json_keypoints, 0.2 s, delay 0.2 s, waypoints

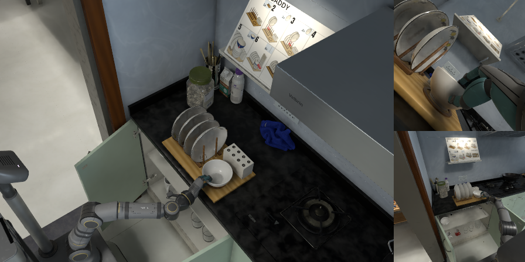R 629 -172 864, 77 10 -62, 62 9 78, 13, tips 13 26 105, 17 51 105, 3 51 104. Base. Camera 35 -887 2323, 39 51 -77, 80 -60 0
{"arm": {"points": [536.1, -184.8, 939.2, 618.8, -173.7, 851.5, 639.2, -170.9, 877.2], "thumb": [13.0, 25.6, 105.0], "index": [16.5, 51.3, 105.1], "middle": [2.8, 51.1, 104.5]}, "base": [0.0, 0.0, 0.000]}

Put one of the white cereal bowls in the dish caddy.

{"arm": {"points": [522.1, -184.6, 961.1, 600.1, -174.1, 867.3, 630.1, -170.0, 905.3], "thumb": [13.0, 17.6, 104.0], "index": [17.5, 58.3, 105.1], "middle": [2.8, 58.1, 105.5]}, "base": [-1.0, 0.0, 0.000]}
